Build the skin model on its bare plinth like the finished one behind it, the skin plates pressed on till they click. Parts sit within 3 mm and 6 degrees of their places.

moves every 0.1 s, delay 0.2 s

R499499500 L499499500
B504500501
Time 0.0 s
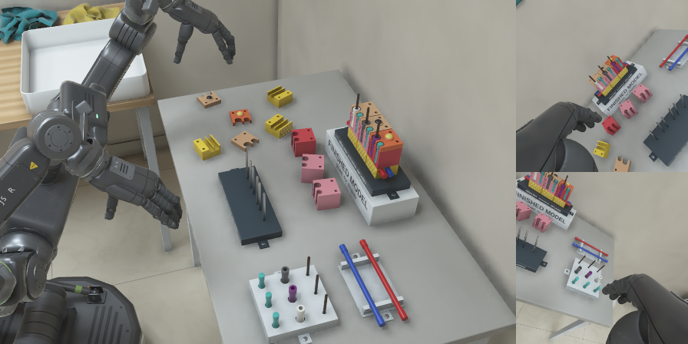C542 R447686425500600500600500501096t515488623i521606624m504606625r487607622l472604602e372674375 L467672531500600500400500498096t515512623i521394624m504394625r487393622l472396602e418680579

B513500502
B526499504
B538498507
B548498509
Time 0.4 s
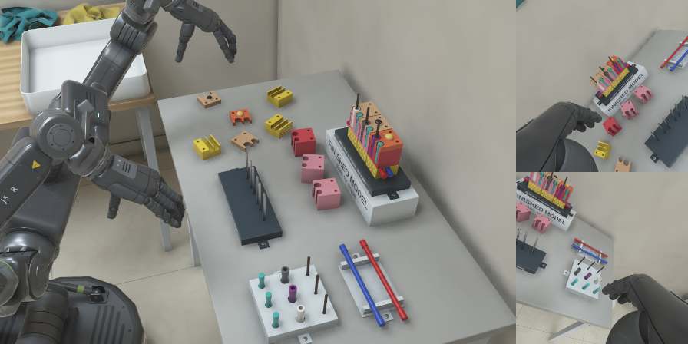C542 R451686425500600500600500502096t515488623i521606624m504606625r487607622l472604602e378674375 L471672531501600500400501497096t515512623i521394624m504394625r487393622l472396602e423680579

B554499510
B557499510
B555498510
B551498509
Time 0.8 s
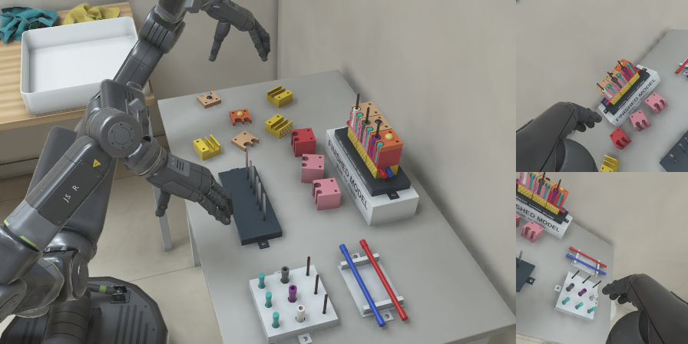C542 R472687428500600500600500504096t515488623i521606624m504606625r487607622l472604602e396674376 L490672534500600500400500495096t515512623i521394624m504394625r487393622l472396602e437681580

B543499507
B534499506
B521499504
B509500502
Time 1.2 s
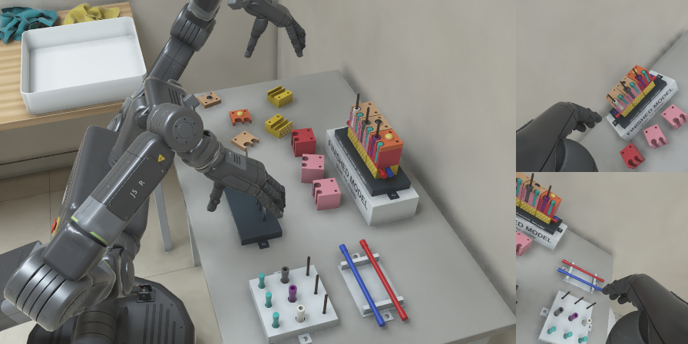C542 R496686431500600500600500507096t515488623i521606624m504606625r487607622l472604602e423674377 L510672538500600500400500492096t515512623i521394624m504394625r487393622l472396602e458680583

hold
hold
hold
hold
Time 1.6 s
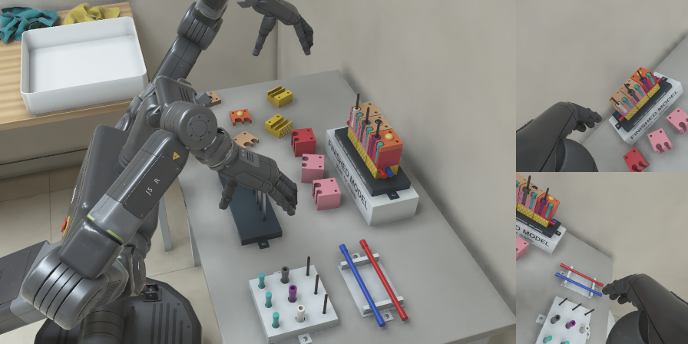C542 R497686431500600500600500507096t515488623i521606624m504606625r487607622l472604602e426674377 L511671538500600500400500492096t515512623i521394624m504394625r487393622l472396602e460680583

hold
hold
hold
hold
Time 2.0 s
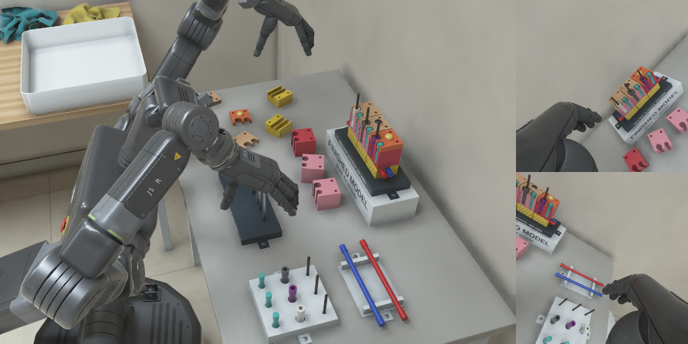C542 R498686431500600500600500507096t515488623i521606624m504606625r487607622l472604602e426674377 L512672538500600500400500492096t515512623i521394624m504394625r487393622l472396602e460680583

hold
hold
R499498500 L499498500
R497494500 L497494500
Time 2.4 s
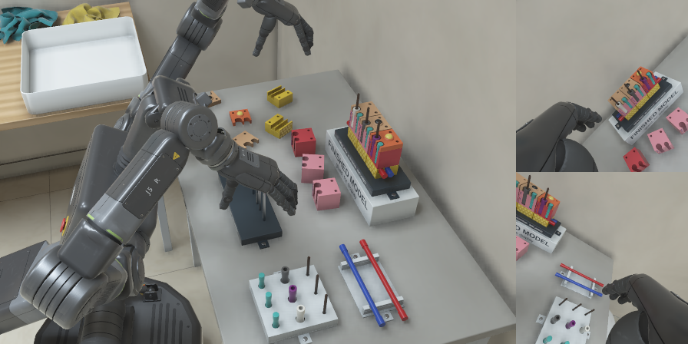C542 R498686431500600500600500507096t515488623i521606624m504606625r487607622l472604602e426674377 L512672538500600500400500492096t515512623i521394624m504394625r487393622l472396602e460680583

R496489500500500499500e495488501 L495488500500500499500e497490500
R495482500e491479501 L494482500e495484500
R495476500e489470501 L494476500e495478501
R495474500500500499500e491467502 L496474500500500499500e498478498
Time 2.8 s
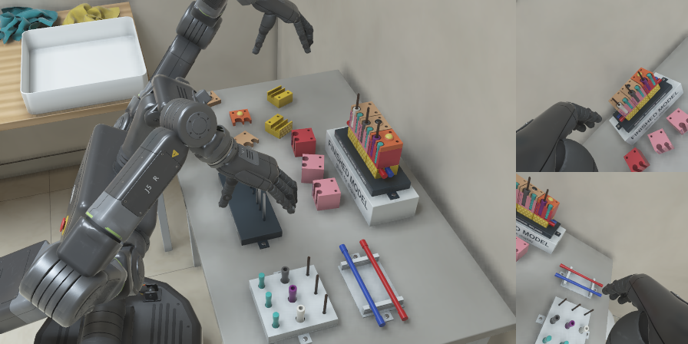C542 R497682431501600500600499507096t515488623i521606624m504606625r487607622l472604602e424671378 L511668538501600500400501492096t515512623i521394624m504394625r487393622l472396602e459677583

R499471501e491465503 L499471500e499476495
R499470501e492465504 L499470500e499475494
R499472500e493466504 L499472501e498476494
R499474500e493468503 L499474501e497477496
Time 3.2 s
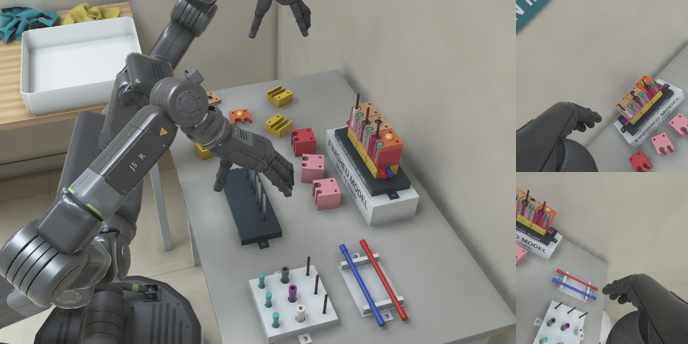C542 R495672431501600500600499507096t515488623i521606624m504606625r487607622l472604602e420658379 L510657538502600500400502492096t515512623i521394624m504394625r487393622l472396602e457667581

R499477500e493469502 L499477500e497478497
R499477501e494469502 L499477500e497478497
R499476500e494469502 L500476501e497478496
R500476500e495470502 L499477501e497478497
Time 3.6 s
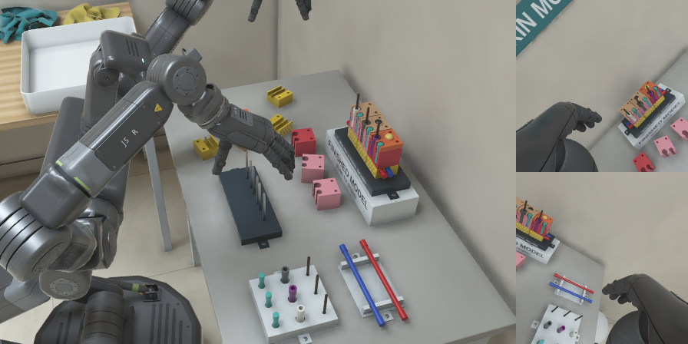C542 R495662431501600500600499507096t515488623i521606624m504606625r487607622l472604602e417645380 L510648538502600500400502492096t515512623i521394624m504394625r487393622l472396602e456659580

R500476500e495470502 L500476500e496478496
R500477501e496470502 L500477500e496478496
R499476501e496471502 L500476500e497478495
R500477500e496472502 L500478500e497479496
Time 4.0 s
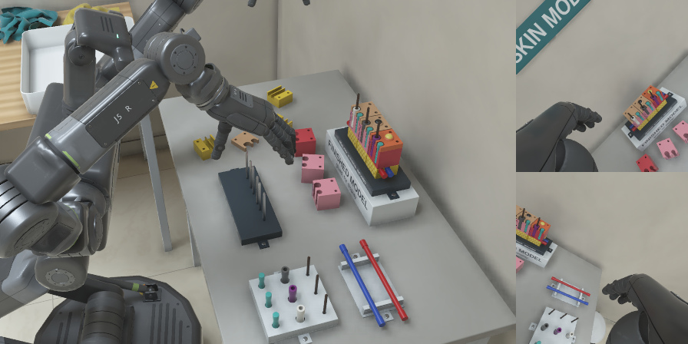C542 R496653431501600500600499507096t515488623i521606624m504606625r487607622l472604602e415634381 L510639538502600500400502492096t515512623i521394624m504394625r487393622l472396602e455650578

R500476500e497472502 L500477501e497479495
R500477500e497472503 L500477501e497478495
R500476500500500500500e497473503 L500476501e497478495
R500479500e498474502 L500479500500500500500e497480496
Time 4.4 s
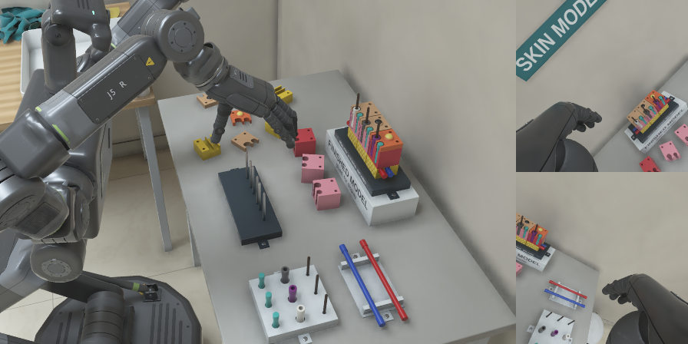C542 R496646431501600500600499507096t515488623i521606624m504606625r487607622l472604602e414626381 L510631538502600500400502492096t515512623i521394624m504394625r487393622l472396602e454644577

R500478501e498474502 L500479500e498480495
R500477501500500500500e498474502 L500478500e499480494
R500477501e499474502 L500477501e499480494
R500477500e499475502 L500478501e499480494
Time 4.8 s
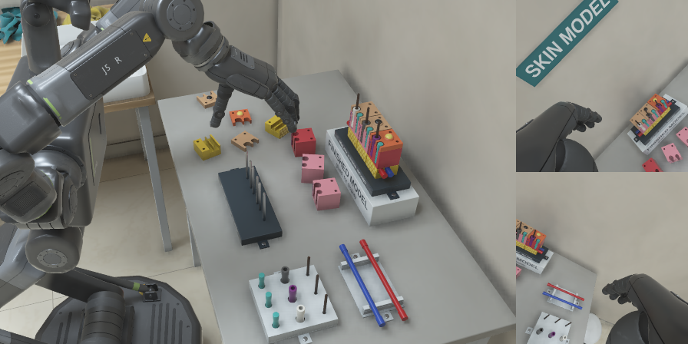C542 R496638431501600500600499507096t515488623i521606624m504606625r487607622l472604602e413616382 L511623538501600500400501492096t515512623i521394624m504394625r487393622l472396602e453636575

R500478500e499476501 L501479501500500501500e500481494
R501480500e500476501 L501480500e501482495
R501484501500500500500e500476499 L501485500e501485498
R501489501500500501500e501483499 L501489500e501489500
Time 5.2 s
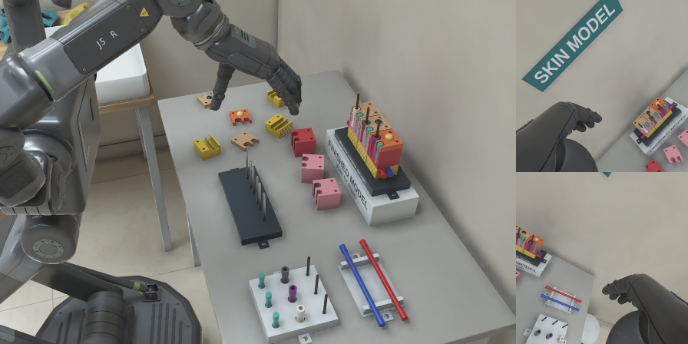C542 R497629431501600500600499507096t515488623i521606624m504606625r487607622l472604602e413606383 L511615538500600500400500492096t515512623i521394624m504394625r487393622l472396602e452628573

hold
hold
L499499501
R499498500
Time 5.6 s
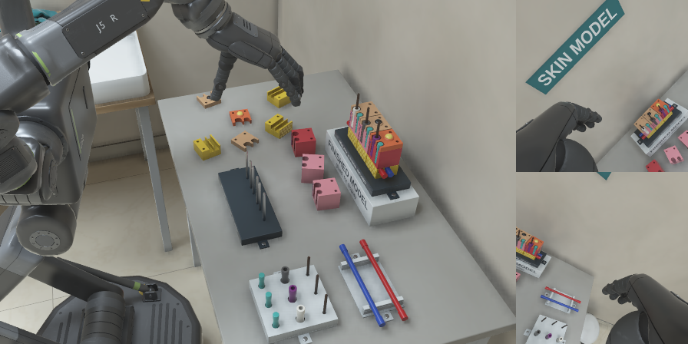C542 R497626431500600500600500507096t515488623i521606624m504606625r487607622l472604602e413599383 L512612538500600500400500492096t515512623i521394624m504394625r487393622l472396602e453624572

hold
hold
L499506505500502500500t500496501i500504501m500504500r500505500l500503502e498503509
L499516511500504500500t500490501i500510501m500510500r500510500l500507504e495510521
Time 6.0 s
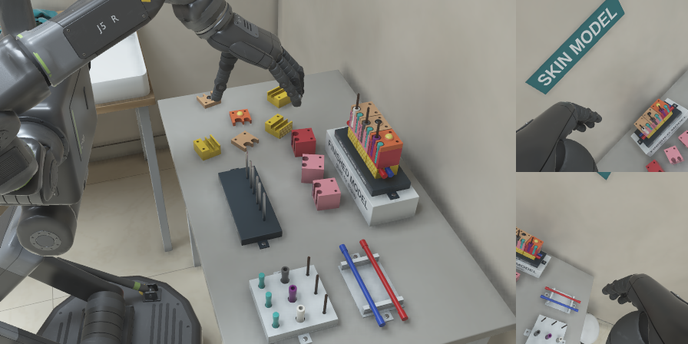C542 R498626431500600500600500507096t515488623i521606624m504606625r487607622l472604602e413600383 L512612538500600500400500492096t515512623i521394624m504394625r487393622l472396602e453624572

L499533520500507500500t500495501i500503501m500502500r500506500l500504502e486517540
L499547528500510500500t500477503i500511502m500507500r500506500l500505503e481526550
L499559535499512500500t500497500i500504500m500504500l500502501e480539554
L499564537499513500500t500499499i500502499r500504500l500502501e480547550
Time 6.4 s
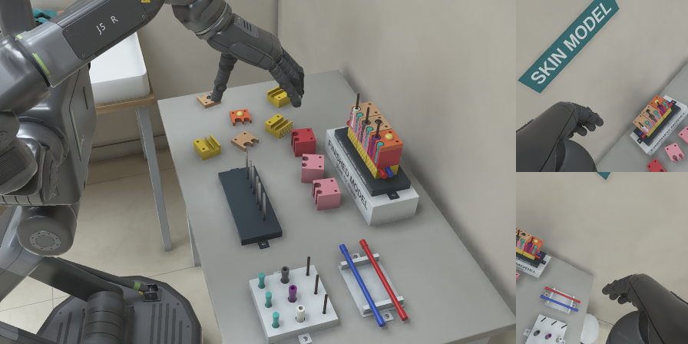C542 R498626431500600500600500507096t515488623i521606624m504606625r487607622l472604602e413599383 L512623544500600501400500500085t515501625i521402626m504400625r488402622l472403606e449630585

L499565537499514500500i500498498m500502500
L499565537500514500500t500488500i500505500m500506500r500501500
L498564536500514500500t500501500i500501500m500501500
L498564536500514500500i500499500
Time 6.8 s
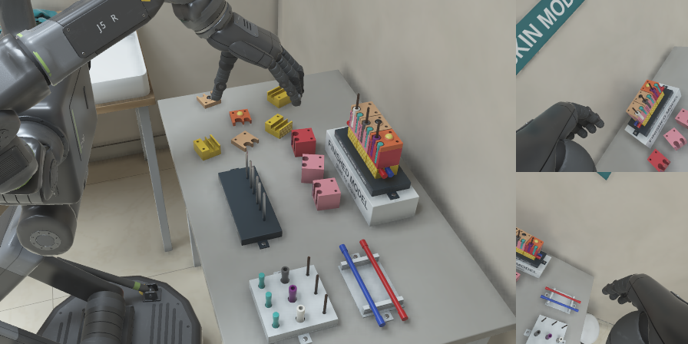C542 R497626432500600500600500507096t515488623i521606624m504606625r487607622l472604602e413600383 L512645557500600500401500516079t515499625i521405625m504405625r488405622l472404607e443643599

L499564537500514500500
L499564537500514500500
L499565537500514500500
L499564536500514500500
